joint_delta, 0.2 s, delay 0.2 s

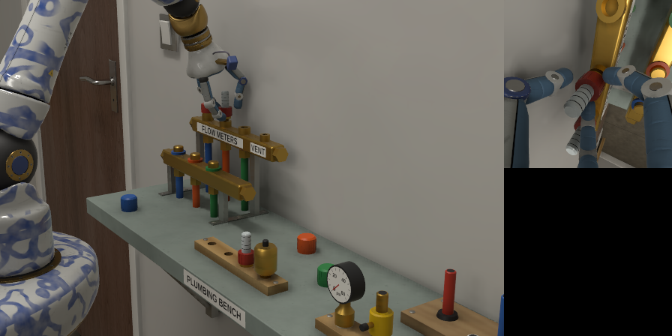R joints 6 25 13 86 -21 50 -117, 641 -14 207, 36 -16 -92, -61 71 -36, 38, tips 0 -27 146, 24 13 147, -23 13 147. Torso joints 528. Base. Camera -685 -931 541, 81 52 -28, 54 -84 0

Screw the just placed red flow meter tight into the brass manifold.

R563508589501445511088499t500501500i500500500m500500500 B500500500
